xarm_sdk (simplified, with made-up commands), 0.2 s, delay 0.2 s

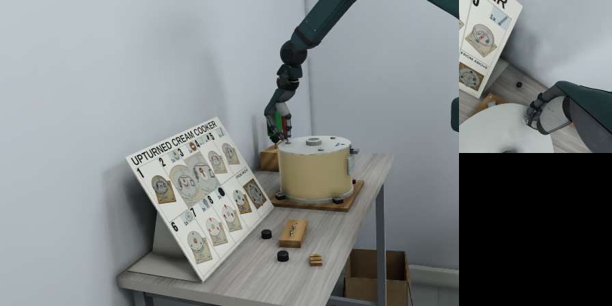R 308 -521 183, -14 31 -94, 38 -86 -34, 2, tips 15 39 124, 24 55 125, 6 55 125. Base. Camera 1092 635 499, -44 -86 -25, -87 48 -10
arm.set_servo_cartesian([308.2, -520.7, 182.6, -159.9, 0.0, 24.0])
arm.set_gripper_position(15)
arm.move_thumb(15.2, 38.8, 123.6)
arm.move_index(23.6, 55.3, 125.3)
arm.move_middle(6.1, 55.5, 125.2)
base.move(0.0, 0.0, 0.0)

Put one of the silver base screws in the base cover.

arm.set_servo_cartesian([307.0, -518.7, 180.8, -164.5, 0.2, 24.0])
arm.set_gripper_position(2)
arm.move_thumb(15.2, 39.9, 123.7)
arm.move_index(23.2, 54.2, 124.5)
arm.move_middle(6.1, 54.2, 124.2)
